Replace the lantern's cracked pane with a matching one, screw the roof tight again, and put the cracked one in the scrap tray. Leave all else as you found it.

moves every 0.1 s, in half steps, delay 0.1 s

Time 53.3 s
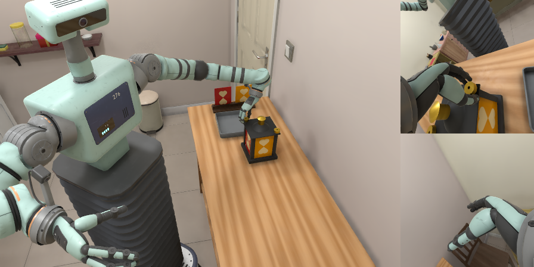C539 R464608318590526535537499407081t513490603i518589604m503590605e353635324 L543709526500600500564500577034t513484605i520438605m505437605e490651546

hold
Lt500495500i500504500m500505500
Lt500499500m500501500
Lt500496499i499501500m500501499
Lt501490497i499503499m500504498
Lt501486496i499505499m500506498
Lt501488497
L496496498500474500500t501488497i499506499m500506498
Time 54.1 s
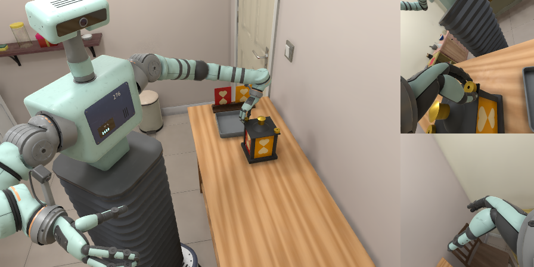C539 R464608318590526535537499407081t513490603i518589604m503590605e353635324 L543709526500600500563500577022t513477604i520442605m505443605e490651546

L496496498500432500500
L496496500500410500500
L496496500501404498500t501487497m500505499e423512547
L498496499501402498500
L498496499500402500500
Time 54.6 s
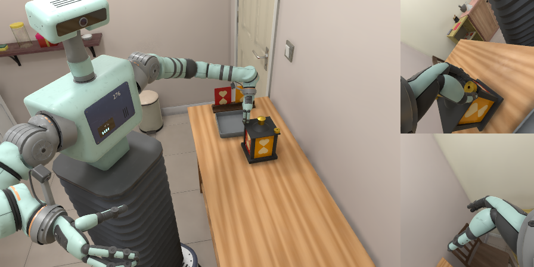C539 R464607318590526535537499407081t513490603i518589604m503590605e353635324 L543709526499600501498499600022t512478604i520443605m505443605e477653555

L498498499498402499500
L498498499499404497500
L498496499501412498500e449490522
L498498499501420498500
L498498499500426500500e471510504
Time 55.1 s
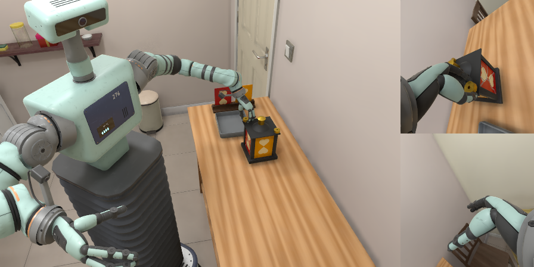C539 R464607317590526535537499407081t513490603i518589604m503590605e353635324 L543708526499600500421499561022t512477604i520443605m506443605e459652564

L499498497500428500500
L499498497500422500500
L500496500501416498500e489564463
L500498500501410498500
L500498500502404501500
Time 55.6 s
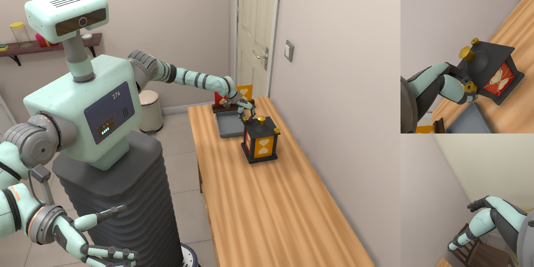C539 R464607318590526535536499407081t513490603i518589604m503590605e353635324 L542708526500600499400500490022t512477604i520443605m506443605e453661560

L500498500502400501500
L500496500502400501500
L502496501502402501500
L502494501504406502500
L499494502504412502500
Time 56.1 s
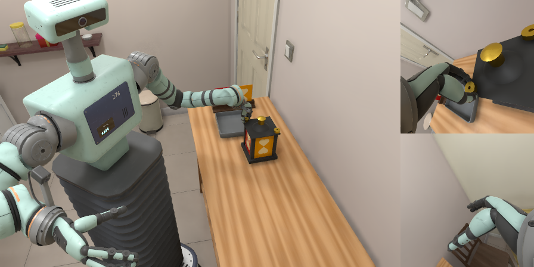C539 R464608317590526535536499407081t513490603i518589604m503590605e353635324 L543708526501600498449499414022t512478605i520444605m506444605e461682536

L499494502502418501500
L500492500501434503500t502487496i500503499m499504498
L498492499503454504500m499503498e541500409
L498492499503474504500t503488497e526498439
L497492501502490501500t503487497
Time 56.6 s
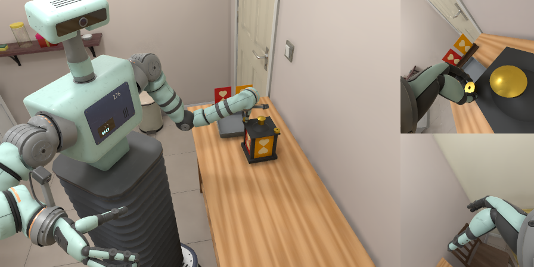C539 R465608317590526535536499407081t513490603i518589604m503590605e353635324 L543708526501600499508499400022t512478604i520443605m505443605e473689504

Li500505499m500505499
Lt502486496i500506498m500506498
L497498501500500500500
Li499506499
Lm500505499
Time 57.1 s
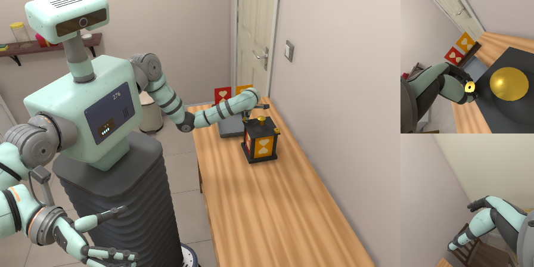C539 R464608317590526535536499407081t513490603i518589604m503590605e353635324 L543708526501600500511500401021t513478605i521443605m505444605e474689501

Lt501486496
L499496502
L499498502
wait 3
Lt500491498i499504499m500504499
Lt500498500i500501500m500501500
Lt500501500i500499500m500499500
Lt500501500i500498500m500498500
Lt500501500i500498500m500498500
Lt500502500i500497500m500497500
Lt500505500i500496500m500495500
Lt500504500
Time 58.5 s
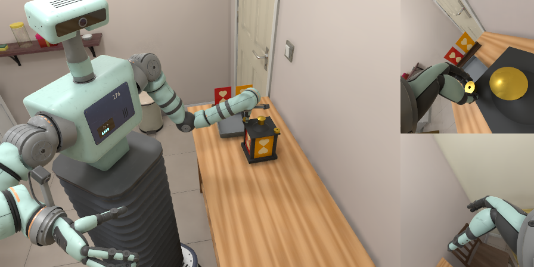C539 R464608317590526535537499407081t513490603i518589604m503590605e353635324 L543708526501600500511500401027t513480605i520440606m505441605e474689501

hold
hold
L499496502500514500500m501500500
L501494503500552500500e464510554
L499492506500588500500
